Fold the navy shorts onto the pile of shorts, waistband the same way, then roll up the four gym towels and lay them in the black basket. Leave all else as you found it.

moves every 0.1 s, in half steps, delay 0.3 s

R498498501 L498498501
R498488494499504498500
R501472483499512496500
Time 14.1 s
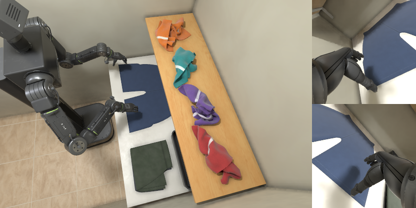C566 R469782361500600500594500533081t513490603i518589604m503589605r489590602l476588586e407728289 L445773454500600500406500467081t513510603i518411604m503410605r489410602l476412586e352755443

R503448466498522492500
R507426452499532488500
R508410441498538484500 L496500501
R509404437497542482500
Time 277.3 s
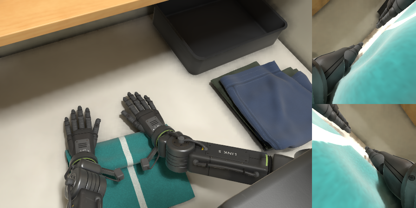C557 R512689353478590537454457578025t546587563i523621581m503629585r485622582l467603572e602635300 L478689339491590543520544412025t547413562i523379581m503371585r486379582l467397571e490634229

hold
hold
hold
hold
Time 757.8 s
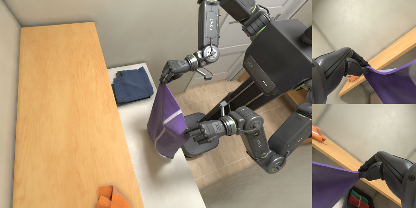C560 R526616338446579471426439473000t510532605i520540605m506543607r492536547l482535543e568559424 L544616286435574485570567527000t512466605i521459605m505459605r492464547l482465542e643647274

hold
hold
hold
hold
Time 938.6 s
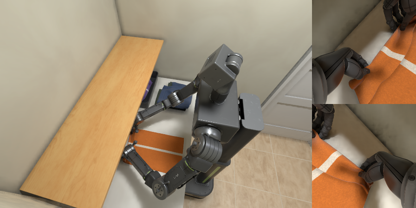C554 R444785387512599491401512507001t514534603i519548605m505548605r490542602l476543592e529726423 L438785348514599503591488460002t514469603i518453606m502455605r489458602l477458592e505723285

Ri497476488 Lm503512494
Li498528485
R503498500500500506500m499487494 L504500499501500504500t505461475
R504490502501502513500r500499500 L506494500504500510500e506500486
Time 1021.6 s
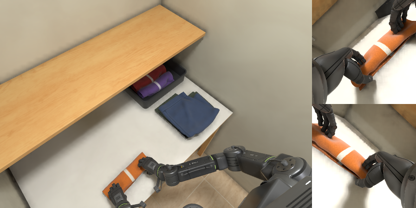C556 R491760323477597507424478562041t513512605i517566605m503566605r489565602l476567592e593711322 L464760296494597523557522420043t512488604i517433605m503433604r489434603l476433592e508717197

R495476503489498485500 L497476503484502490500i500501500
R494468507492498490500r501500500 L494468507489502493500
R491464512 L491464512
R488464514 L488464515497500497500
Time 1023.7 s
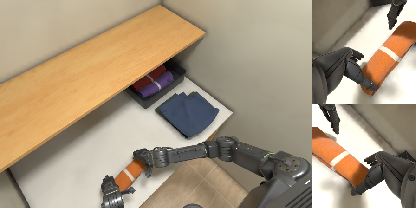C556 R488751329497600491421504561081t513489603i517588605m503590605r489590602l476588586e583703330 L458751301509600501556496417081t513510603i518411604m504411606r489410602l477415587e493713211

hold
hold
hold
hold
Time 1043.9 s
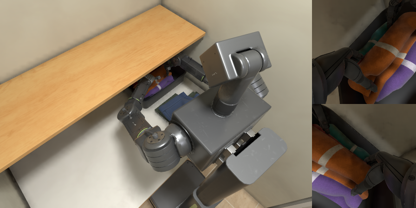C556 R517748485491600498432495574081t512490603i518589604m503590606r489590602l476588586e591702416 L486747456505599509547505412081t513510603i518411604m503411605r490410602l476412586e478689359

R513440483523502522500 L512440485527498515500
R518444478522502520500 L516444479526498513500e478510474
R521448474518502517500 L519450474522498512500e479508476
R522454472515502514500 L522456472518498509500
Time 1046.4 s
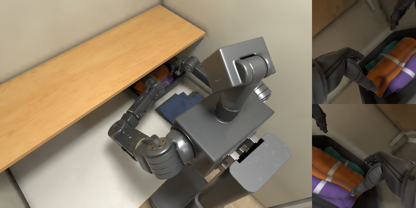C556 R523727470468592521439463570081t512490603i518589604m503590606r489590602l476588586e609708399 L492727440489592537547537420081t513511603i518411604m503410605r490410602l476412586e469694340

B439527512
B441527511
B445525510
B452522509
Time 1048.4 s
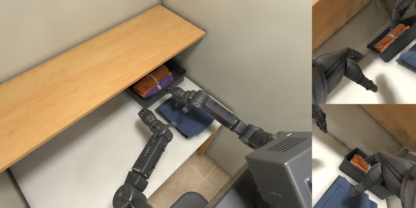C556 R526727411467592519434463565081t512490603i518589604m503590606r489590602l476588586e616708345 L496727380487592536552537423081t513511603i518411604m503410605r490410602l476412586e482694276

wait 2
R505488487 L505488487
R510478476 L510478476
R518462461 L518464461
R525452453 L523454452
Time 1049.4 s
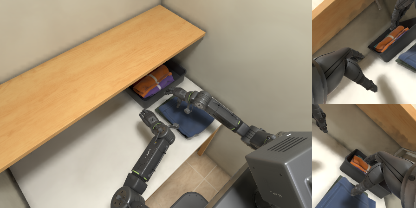C556 R528722407467592520434462565081t512490603i518589604m503590606r489590602l476588586e619709344 L499722375487592536552538423081t513511603i518411604m503410605r490410602l476412586e480694274

R518462461 L535456468502504499500e553556479
R514472471 L519470474500502500500e610598464
R509482480 L504484478498498500500e612594465
R505490489 Le576558476
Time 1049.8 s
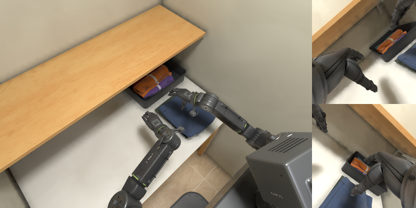C556 R532714399467592520434462565081t512490603i518589604m503590606r489590602l476588586e624709341 L503714367487592537552538424081t513511603i518411604m503410605r490410602l476412586e478694271

L492502490500496502500
hold
hold
hold
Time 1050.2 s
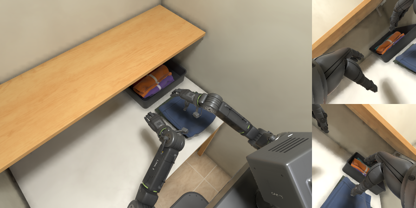C556 R534710395467592520434462565081t512490603i518589604m503590606r489590602l476588586e626708341 L505710363488592536552537423081t513511603i518411604m503410605r490410602l476412586e492707266

hold
hold
hold
hold
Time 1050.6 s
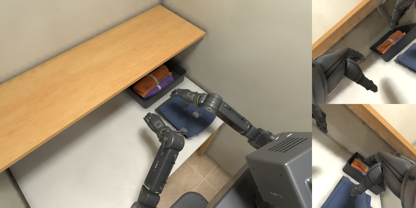C556 R534711395467592519434463565081t512490603i518589604m503590606r489590602l476588586e626708341 L505710363487592536552537423081t513511603i518411604m503410605r490410602l476412586e493708265

hold
hold
hold
hold
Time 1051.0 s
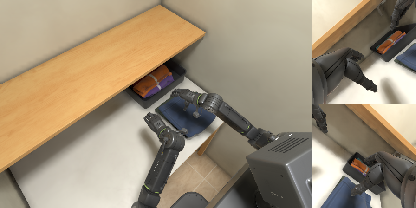C556 R534710395467592519434463565081t512490603i518589604m503590606r489590602l476588586e626708341 L505710363487592536552538423081t513511603i518411604m503410605r490410602l476412586e493708265

hold
hold
hold
hold
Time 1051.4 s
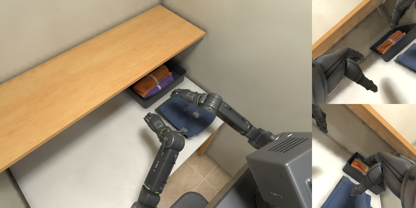C556 R534710395467592519434463565081t512490603i518589604m503590606r489590602l476588586e626708341 L505710363487592536552538423081t513511603i518411604m503410605r490410602l476412586e493708265

done
